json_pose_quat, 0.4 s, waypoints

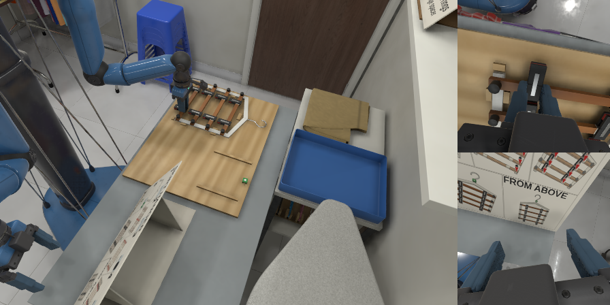R 346 -427 176, 48 4 -88, 39 -91 17, 94. L 350 322 42, 0 0 -100, 1 100 0, 21. Base. Camera 770 -510 920, -14 60 -78, 94 33 8
{"right": {"position": [0.346, -0.427, 0.176], "rotation": [0.037, 0.945, 0.213, 0.246], "gripper": 0.094}, "left": {"position": [0.350, 0.322, 0.042], "rotation": [0.002, 0.004, 1.000, 0.002], "gripper": 0.021}, "base": [0.000, 0.000, 0.000]}

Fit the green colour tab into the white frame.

{"right": {"position": [0.345, -0.428, 0.176]}, "left": {"position": [0.349, 0.322, 0.042], "rotation": [0.002, 0.004, 1.000, 0.001], "gripper": 0.032}}
